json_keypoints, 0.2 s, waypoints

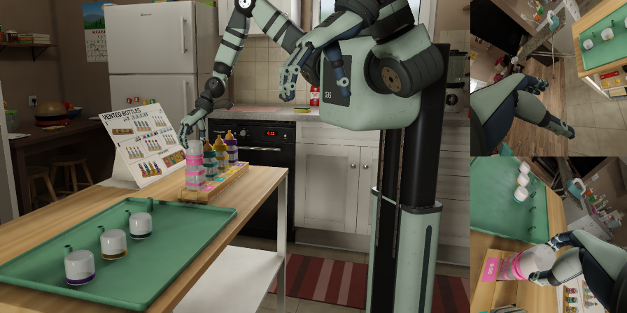R 455 -325 182, 0 0 -100, 94 34 0, 49, tips 13 7 105, 21 68 105, 5 68 105, -9 36 47. L 386 407 395, 0 0 -100, -100 0 0, 81, tips 13 10 103, 18 -89 104, 3 -90 105, -11 -90 102. Base. Camera 667 977 442, -25 -94 -23, -96 26 -1
{"right": {"points": [455.0, -325.8, 302.2, 422.2, -336.9, 182.3, 486.9, -313.5, 182.2], "thumb": [12.7, 6.5, 104.7], "index": [21.0, 68.0, 105.2], "middle": [4.8, 67.8, 105.0], "ring": [-8.7, 35.7, 47.3]}, "left": {"points": [386.7, 407.4, 515.0, 336.2, 407.4, 395.1, 436.8, 407.4, 394.9], "thumb": [12.6, 10.3, 103.3], "index": [17.7, -89.0, 104.3], "middle": [3.4, -89.5, 105.3], "ring": [-10.5, -90.1, 102.1]}, "base": [0.0, 0.0, 0.000]}

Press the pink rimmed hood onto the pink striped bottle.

{"right": {"points": [455.0, -324.7, 298.2, 427.7, -330.4, 178.3, 481.4, -319.9, 178.1], "thumb": [15.7, 44.3, 95.5], "index": [18.2, 48.4, 101.1], "middle": [4.8, 50.0, 99.9], "ring": [-8.7, 35.2, 47.6]}, "left": {"points": [386.2, 408.5, 514.9, 335.8, 408.4, 395.0, 436.4, 408.4, 394.9]}, "base": [-0.1, 0.3, 0.001]}
